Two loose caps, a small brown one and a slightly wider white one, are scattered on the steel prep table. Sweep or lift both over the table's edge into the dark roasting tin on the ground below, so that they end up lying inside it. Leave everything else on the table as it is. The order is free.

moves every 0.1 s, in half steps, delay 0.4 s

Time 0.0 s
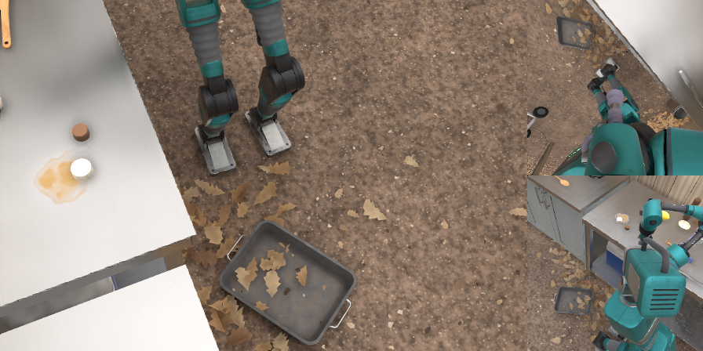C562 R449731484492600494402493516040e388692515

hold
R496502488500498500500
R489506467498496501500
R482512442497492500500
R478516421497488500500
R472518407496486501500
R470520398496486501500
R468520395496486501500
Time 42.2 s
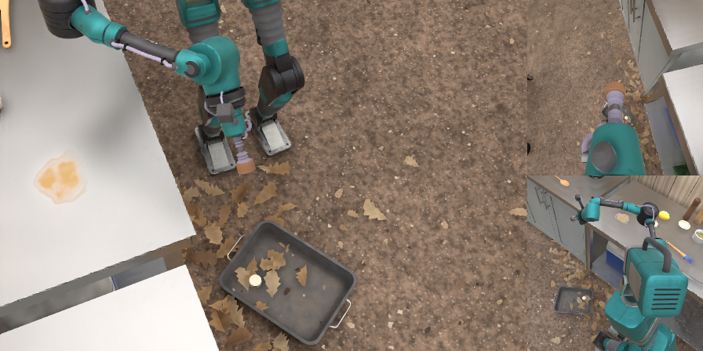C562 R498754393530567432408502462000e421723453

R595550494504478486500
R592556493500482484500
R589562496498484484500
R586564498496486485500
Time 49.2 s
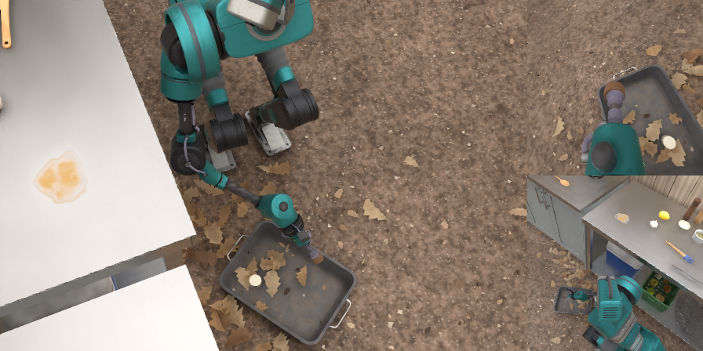C562 R544940423559559446430505429000e458880470

R500528500e497532500
R500524500e498526501
R500518500e501518504
R498512501e504510505
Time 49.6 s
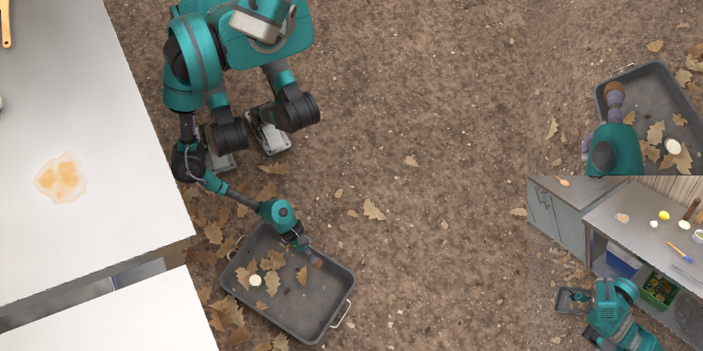C562 R544948422559559445430505429000e458889469

R500506500
R500502500
hold
hold
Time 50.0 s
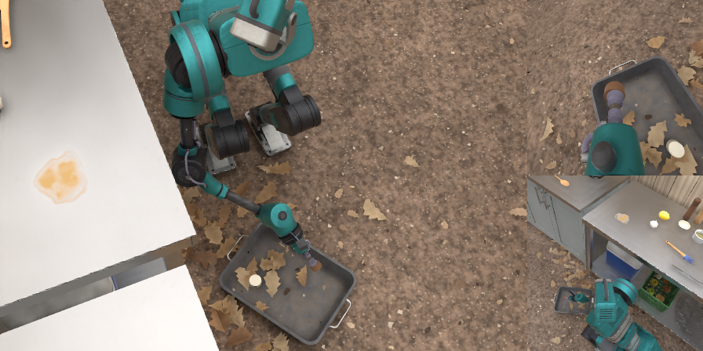C562 R544953422559559445430505429000e458895469

R483518511505498503500
R465538523513496510500
R448556534518496516500
R436568541521496519500
R430574543522496521500
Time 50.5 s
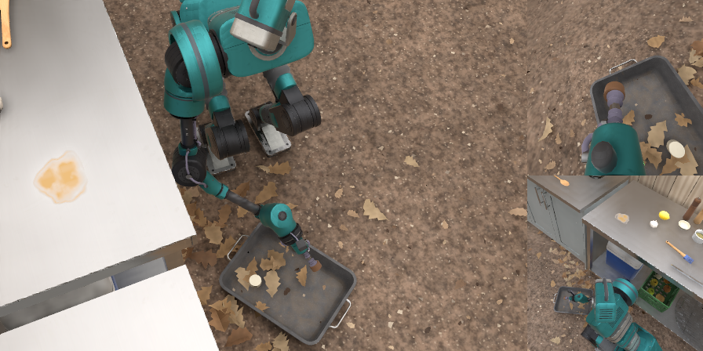C562 R544953422559559445430505429000e458895470

R430576543523496520500
R436580541523494520500
R445584536525494521500
R458584528523496520500
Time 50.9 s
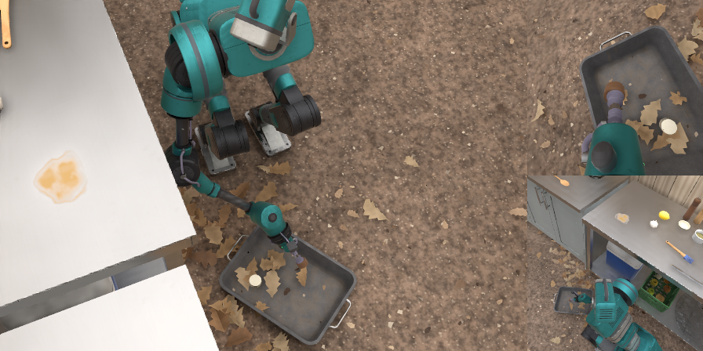C562 R533965429554571455431506428000e452895470

R471578518521496519500
R485560510517496515500
R496536501510498510500
R499516498
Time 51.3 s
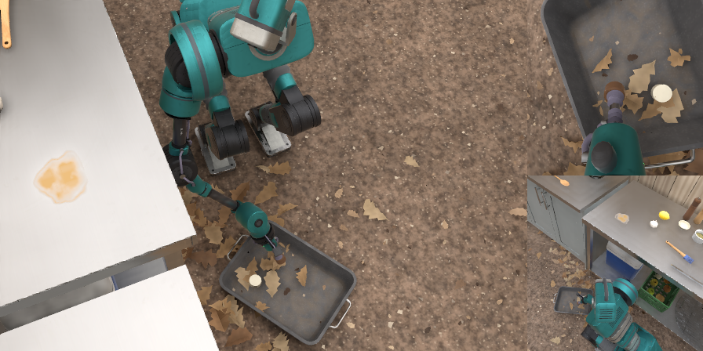C562 R519982438543585470432509427000e451895469

hold
R500500500
hold
R500500500500500500530
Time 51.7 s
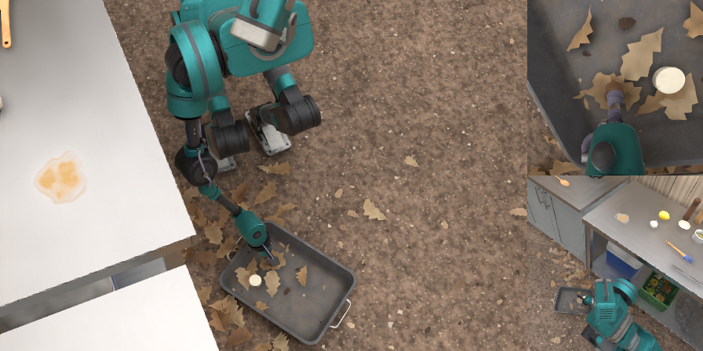C562 R515996441534592482433510426000e464895470

hold
hold
hold
R500498500
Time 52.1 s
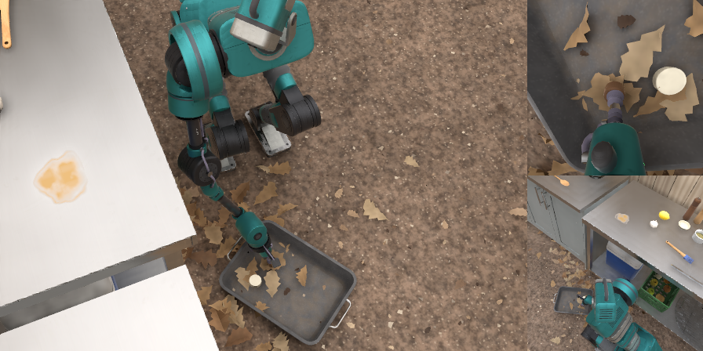C562 R515996441533593483433510427000e465895470

R501486502496502495500
R503470500490502490500
R507452499485502484500
R515436496481504479500
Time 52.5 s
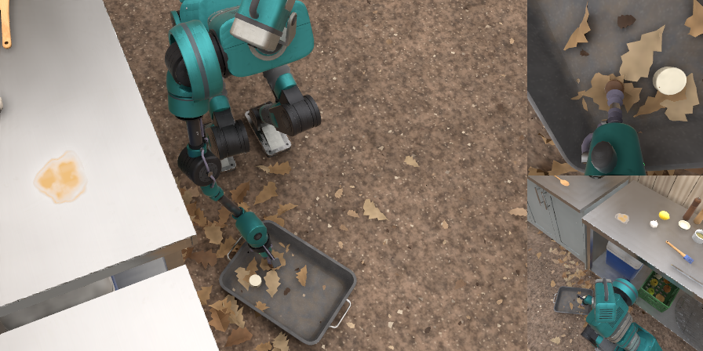C562 R515996441533593483433510426040e465895470

R521430491478504479500
R528428490478504479500
R534428491478504479500
R535430490478504479500
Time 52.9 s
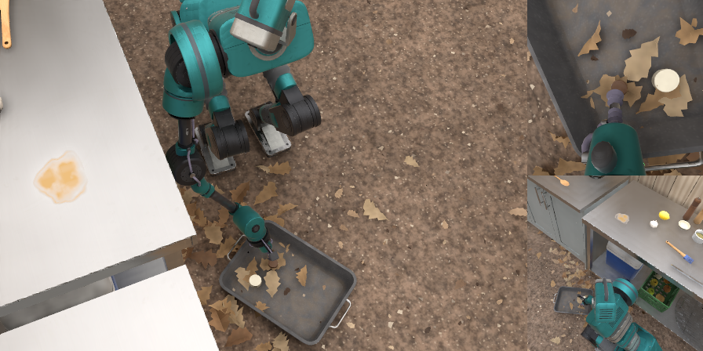C562 R516988441540588474432510427040e455896471

R532444492481504482500
R525460496487502487500
R516478498494500492500
hold
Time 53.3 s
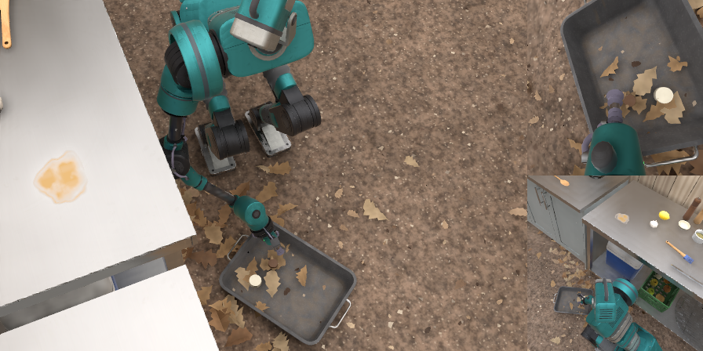C562 R523973439552576460432508427040e446896476

hold
hold
hold
hold
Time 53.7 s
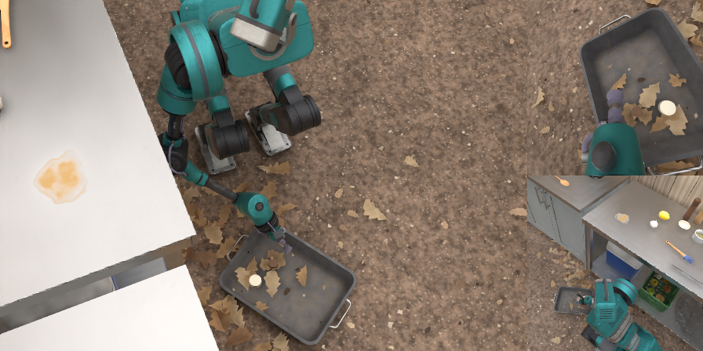C562 R527965438557568453431508428040e445897479

hold
hold
hold
hold
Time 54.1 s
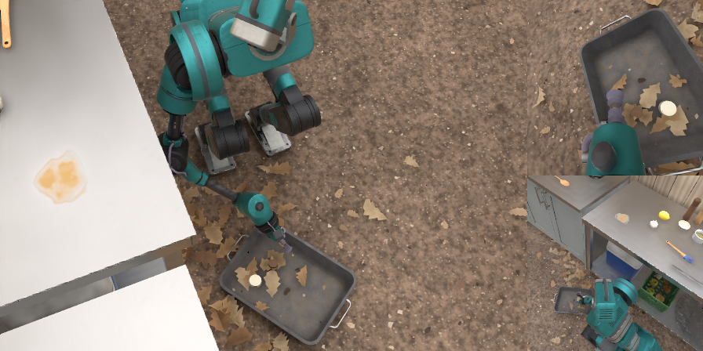C562 R527965438557568453431508428040e445897479

hold
hold
hold
hold
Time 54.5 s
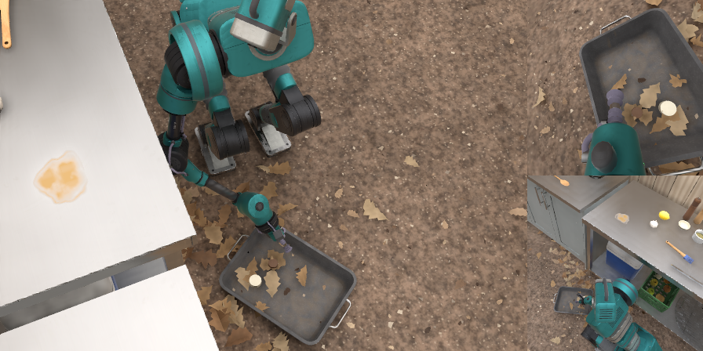C562 R527965438557568453431508428040e445897479

done
